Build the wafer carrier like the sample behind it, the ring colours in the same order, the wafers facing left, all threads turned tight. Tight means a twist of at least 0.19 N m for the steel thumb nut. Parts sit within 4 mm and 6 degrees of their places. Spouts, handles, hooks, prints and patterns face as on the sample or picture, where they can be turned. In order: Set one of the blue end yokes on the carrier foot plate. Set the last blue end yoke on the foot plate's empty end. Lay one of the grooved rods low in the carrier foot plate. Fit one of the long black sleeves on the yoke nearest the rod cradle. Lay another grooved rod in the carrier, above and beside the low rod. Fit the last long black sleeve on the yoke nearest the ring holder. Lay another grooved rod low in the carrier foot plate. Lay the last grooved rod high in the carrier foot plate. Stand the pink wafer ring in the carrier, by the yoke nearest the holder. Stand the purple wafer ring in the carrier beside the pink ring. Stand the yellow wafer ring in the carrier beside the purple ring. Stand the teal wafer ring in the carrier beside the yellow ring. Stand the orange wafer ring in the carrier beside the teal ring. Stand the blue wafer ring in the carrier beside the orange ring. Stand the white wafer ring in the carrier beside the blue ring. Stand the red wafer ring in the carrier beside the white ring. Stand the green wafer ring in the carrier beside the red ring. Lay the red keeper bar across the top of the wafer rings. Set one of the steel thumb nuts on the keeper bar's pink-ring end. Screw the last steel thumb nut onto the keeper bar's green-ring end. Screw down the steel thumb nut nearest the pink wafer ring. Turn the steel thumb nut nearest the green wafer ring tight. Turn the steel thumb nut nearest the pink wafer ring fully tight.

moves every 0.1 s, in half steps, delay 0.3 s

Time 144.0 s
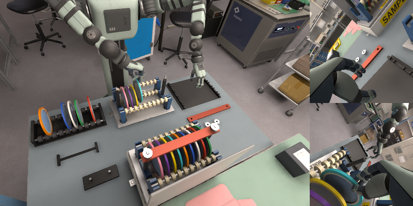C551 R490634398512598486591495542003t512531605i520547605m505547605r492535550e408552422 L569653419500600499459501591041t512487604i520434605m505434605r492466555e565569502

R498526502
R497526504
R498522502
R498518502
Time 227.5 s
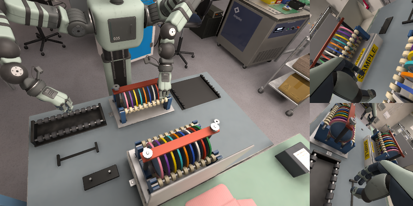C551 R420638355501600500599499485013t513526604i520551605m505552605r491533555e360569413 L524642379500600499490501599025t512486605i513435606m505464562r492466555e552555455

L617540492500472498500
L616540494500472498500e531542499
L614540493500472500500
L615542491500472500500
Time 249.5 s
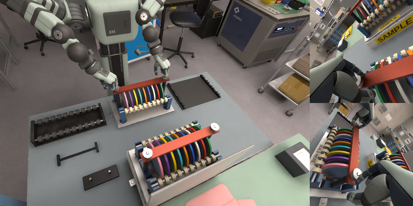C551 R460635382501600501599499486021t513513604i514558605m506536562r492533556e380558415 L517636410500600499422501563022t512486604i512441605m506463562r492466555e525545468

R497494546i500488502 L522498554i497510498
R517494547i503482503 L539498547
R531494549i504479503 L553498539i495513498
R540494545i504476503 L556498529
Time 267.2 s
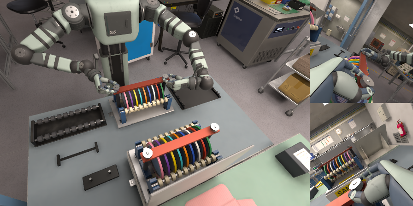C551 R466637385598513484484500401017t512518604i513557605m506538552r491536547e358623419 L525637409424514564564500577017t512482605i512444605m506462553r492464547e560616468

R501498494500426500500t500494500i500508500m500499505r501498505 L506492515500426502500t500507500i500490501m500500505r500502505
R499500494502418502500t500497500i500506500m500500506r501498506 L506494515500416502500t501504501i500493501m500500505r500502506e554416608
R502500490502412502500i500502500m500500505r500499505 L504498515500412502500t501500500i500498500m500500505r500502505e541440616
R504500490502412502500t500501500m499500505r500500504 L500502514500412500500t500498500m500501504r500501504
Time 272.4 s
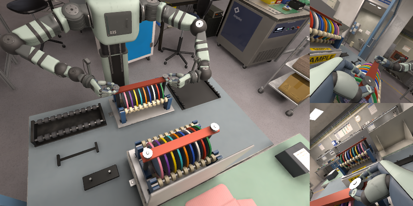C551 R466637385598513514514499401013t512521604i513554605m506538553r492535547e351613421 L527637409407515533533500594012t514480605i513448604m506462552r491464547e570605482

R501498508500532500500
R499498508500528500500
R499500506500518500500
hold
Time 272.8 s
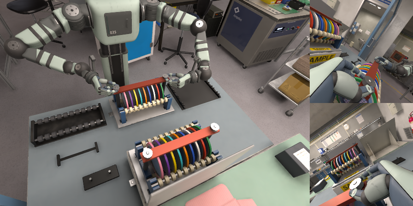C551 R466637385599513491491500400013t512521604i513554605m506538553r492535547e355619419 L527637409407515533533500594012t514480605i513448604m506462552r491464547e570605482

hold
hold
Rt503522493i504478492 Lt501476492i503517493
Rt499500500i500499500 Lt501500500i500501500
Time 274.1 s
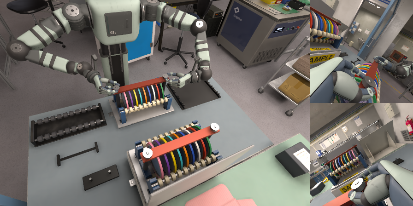C551 R467636385599512510510498401024t512514604i513563605m506537555r492535549e353615420 L527635409407515535535500594024t513487604i513438605m506463555r491464549e570605482

R508498489500412502500m500501504 L516466517497484483500t500502500i500501500m500500504r501501504
R509498493500412502500t500501500 L514466526497480479500
R509498497500412500500 L514464530497476477500r500501502
R508500499500412500500 L513464532496476475500
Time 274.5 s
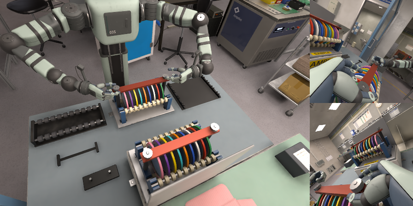C551 R467637385579513560561499421026t512513604i513565606m506536561r492533554e358610414 L529629411406522527528499596035t513492604i513427605m505463561r492466553e572594487

R510500500500412500500 L512464530496476475500e497434570
R508498499500436500500 L512466530496476475500
R504496503498470500500 L512466530496478475500
L508466528497480479500
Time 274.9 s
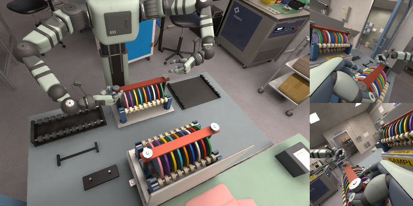C551 R467637384521514597598499479025t512513604i513565606m506537562r492533555e384609400 L532622417409540507507498600034t513492604i513429605m506464562r492467555e572577502

L503470523497484483500
L502480514498490488500
hold
hold
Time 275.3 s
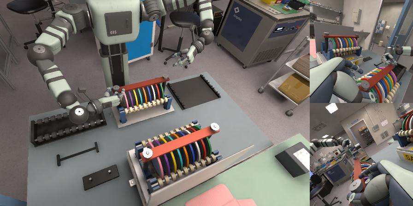C551 R467637385514514598599499486025t512513604i513565606m506537562r492533555e391608398 L534617422415553494493501600034t513492604i513429605m506464562r492467555e570568516

L500500500500500500500
hold
hold
hold
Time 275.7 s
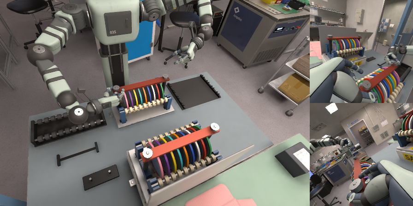C551 R468637384514514598599499486025t512513604i513565606m506537562r492533555e391608398 L535617421416554493492500600034t513492604i513429605m506464562r492467555e569567517

R498500502 L497498504
R496500501 L497496504
L495496503
hold
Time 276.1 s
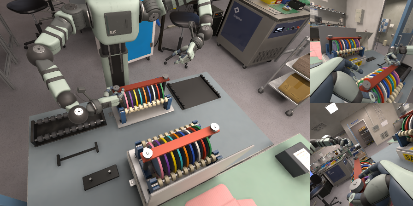C551 R467637385514514598599499486025t512513604i513565606m506537562r492533555e391608398 L534616422416554493492501600034t513492604i513429605m506464562r492467555e569567517

hold
hold
Rt500503500i500496500
Rt500505500i500494500
R497498504i500494500
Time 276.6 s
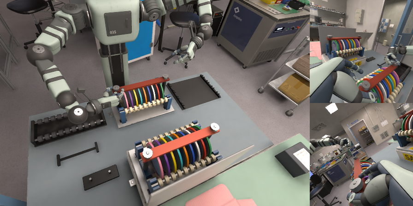C551 R467637385514514598599499486025t512513604i513565606m506537562r492533555e391608398 L534616422416554493492501600034t513492604i513429605m506464562r492467555e569567517

R497498504500502500500t500504500i500494500
Rt500504500i500493500
Rt500504500i500493500
Rt501506499i501491498
R498500502500504500500t502522493i504476490m500500498r500501499
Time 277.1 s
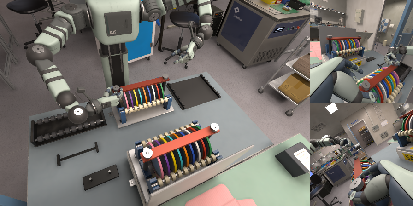C551 R467637385515514598599499485017t512518604i513558606m506537562r492533555e390608398 L534616422416554493492500600034t513492604i513429605m506464562r492467555e569567517

R495500503500516500500t504536484i507465480m500500497r500500497
R491498503500530500500t505540480i508463477
R490498502500536500500t505542479i508462477m500500497r500500498
R491498503500538498500t505541479i508462476r500500498
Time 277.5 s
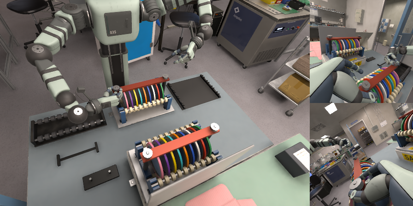C551 R467637385517514597598499483014t513519604i513554605m506537561r492534554e387608399 L534616422416554493492500600034t513492604i513429605m506464562r492467555e569567517

R491498503500538498500m500500497r500500498
R493498503500538500500r500500498
R493498503500538500500
R493498505500538500500t505539480m500500498r500501498
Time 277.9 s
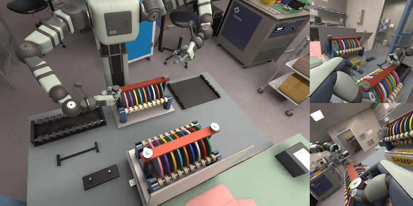C551 R467637385542514590591499458012t513521604i513555605m506537558r492534551e373609404 L534616422416554493492501600034t513492604i513429605m506464562r492467555e569567517

R493498505500536500500
R493498505500536498500
R493498505500538498500m500500498r500501499
R493498505500538500500e469510530
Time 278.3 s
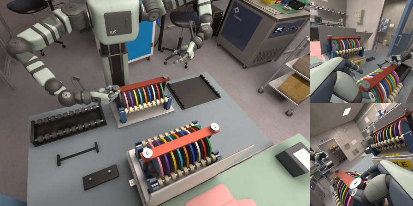C551 R467637385565514575576500434012t512522604i513555605m506537555r492534549e362609411 L534616422416554493492500600034t513492604i513429605m506464562r492467555e569567517

R495498505500536500500
R495498505500536500500m500501499r500501499
R495498505498538500500
R495498507498538500500
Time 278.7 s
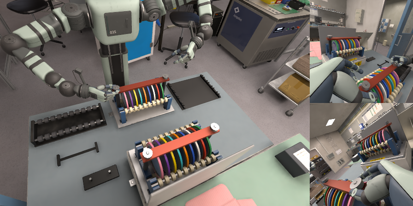C551 R467637385583513555555500417012t512522604i513555605m506537553r492535548e355611417 L534616422416554493492500600034t513492604i513429605m506464562r492467555e569567517

R495498507500538500500
R495498505500534498500
R495500503500522498500
hold
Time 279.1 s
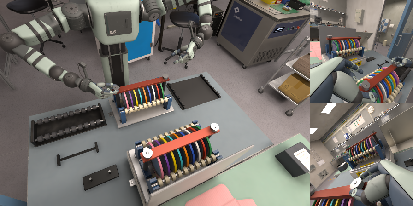C551 R466637385594513530530499405013t512522604i513555605m506538552r492536547e351611420 L534616422416554493492500600034t513492604i513429605m506464562r492467555e569567517

hold
R496498501 L498498502
R496498501500502500500
R495498503500514500500
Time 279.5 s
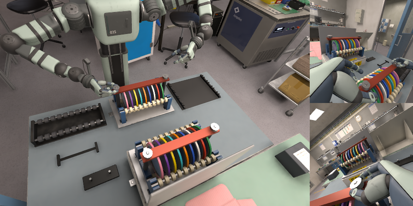C551 R466637385598513518518500402013t512522604i513555605m506538552r492536547e352612421 L534616422416554493492501600034t513492604i513429605m506464562r492467555e569567517

R495498505498526500500
R497498506498532500500
R497498506500532500500
R497498506500532500500
R497498506500530500500
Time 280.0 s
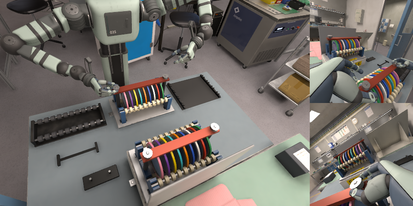C551 R466637385599513506506499400013t512522604i513555606m506538552r492536547e353614420 L534616422416554493492500600034t513492604i513429605m506464562r492467555e569567517

R495500505500520500500
hold
hold
hold
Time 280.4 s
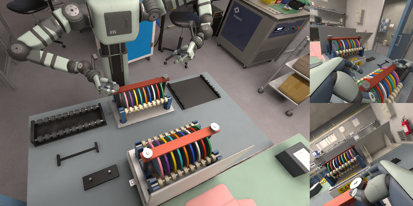C551 R466637386598513484484500401012t512522604i513556606m506538552r492536547e358621417 L534616422416554493492500600034t513492604i513429605m506464562r492467555e569567517

Rt503521493i504476491
Rt500499500i500499500
R496496499i498500500
Ri494501500
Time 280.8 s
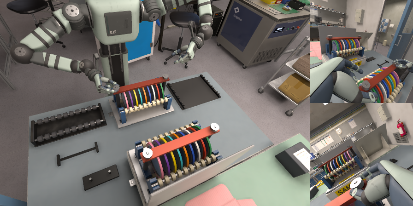C551 R466637386598513484484500401013t513522604i516556606m506538552r492536547e358622417 L534616422416554493492500600034t513492604i513429605m506464562r492467555e569567517

R498496502498500500500t499501499i498501499
R498498500498494500500t500500499i499501499
R499496496498470500500t500496500i499504499
R499496494498444500500t501493500i500507499m500499504r500499504
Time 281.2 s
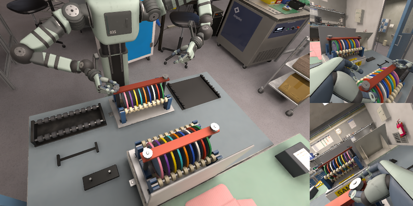C551 R466636386598513483483500401017t512519604i514558606m506538552r492536547e358622417 L534616422416554493492501600034t513492604i513429605m506464562r492467555e569567517

R497500491502428500500t501494501i500506500m500498506r500498505
R500502490502418502500t501497501m499499507r500498506
R504500490502410502500m499500505r500499504
R505500491502408502500t500501500m500500504r500500503
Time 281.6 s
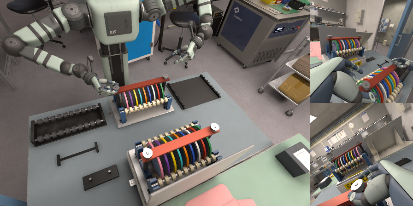C551 R467636385598512517518498402025t512513604i513564605m506537556r492535550e352611420 L534616422416554493492501600034t513492604i513429605m506464562r492467555e569567517

R507502493502408502500r500500502
R509502495500406500500
R509500497500424500500
R504498501500460500500
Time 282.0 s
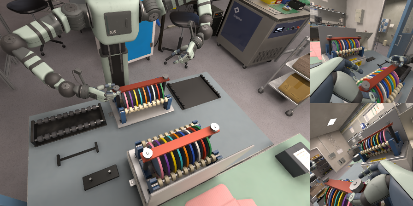C551 R467637385566514573574499433025t513513604i513565605m505536562r492534555e363609410 L534616422416554493492500600034t513492604i513429605m506464562r492467555e569567517

hold
hold
hold
hold
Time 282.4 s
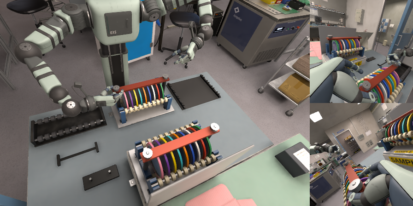C551 R467637384537514592593499463025t513513604i513565605m506536562r492534555e378609402 L534616422416554493492500600034t513492604i513429605m506464562r492467555e569567518

R500500500
R502500500
R500500500
hold
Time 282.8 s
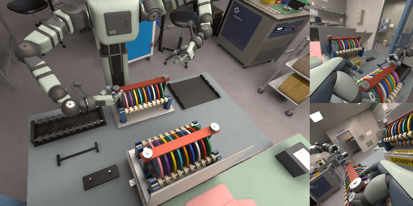C551 R467637385537514592593499462025t513513604i513565606m506536562r492534555e378609402 L534616422416554493492500600034t513492604i513429605m506464562r492467555e569567517

hold
hold
Rt500501500i500499500
Rt500504500i500495500
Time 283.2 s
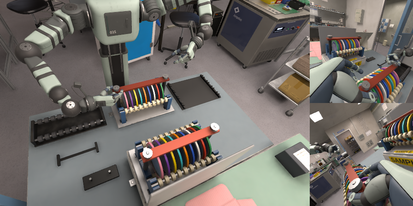C551 R467637384537514592593499462025t513513604i513565606m506536562r492534555e378609402 L534616422416554493492500600034t513492604i513429605m506464562r492467555e569567517

Rt500505500
R499498504500502500500i500495500
Rt500501500i500495500
R498500502498502500500t500499500i500495500
Ri500494500
R500498502500504500500t500501500i500498500
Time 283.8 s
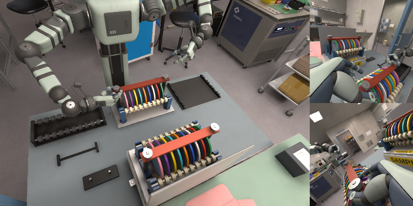C551 R467637385538513592592499462019t513517604i513560606m506536562r492534555e377609402 L534616422416554493492500600034t513492604i513429605m506464562r492467555e569567517

R497498504500516500500t501517496i502484494m500500499r500500499
R493500505500530500500t503533489i505471486m500500497r500500497
R491498505500536500500t505542481i507464478
R491498505500538500500t505540481m500500497
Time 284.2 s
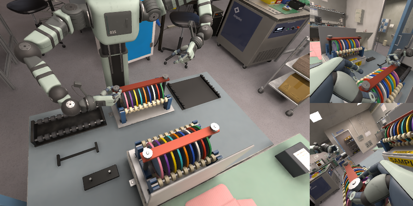C551 R467637384541514590591499459018t513516605i513556606m506536562r492534555e375609403 L534616422416554493492500600034t513492604i513429605m506464562r492467555e569567517

R493498505500538500500t505539481i508463478m500500497r500500498
R495500505500538500500r500500498
R497500504500538498500i508462476m500500497r500500498
R497500504500538500500
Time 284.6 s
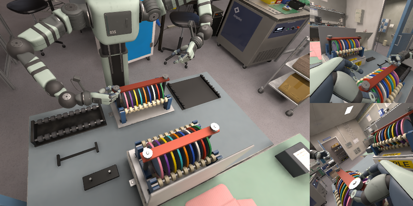C551 R467637385562514577578499437012t512521604i513555605m506537558r492534552e364609410 L534616422416554493492501600034t513492604i513429605m506464562r492467555e569567517

R497500504500538500500t506536482i509461475m500500497r500500498
R497500504500538500500
R497500504500540500500
R499500504500540500500m500501499r500501499
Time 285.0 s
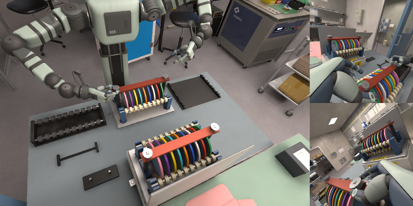C551 R466637385580514558558499419011t512522603i513556606m506537555r492534550e356609415 L534616422416554493492501600034t513492604i513429605m506464562r492467555e569567517

R499500504500540500500
R499500504498536500500
R500500502500524500500t507535483i509461476r500501499
R500500498500512500500
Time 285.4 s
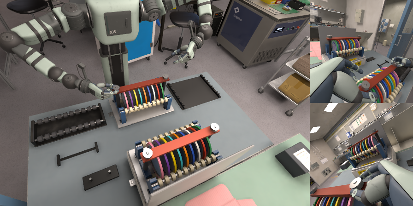C551 R466637385593513534535500406011t511523603i513556605m506537553r492535548e352609419 L534616422416554493492501600034t513492604i513429605m506464562r492467555e569567517

hold
Ri509459475
hold
hold
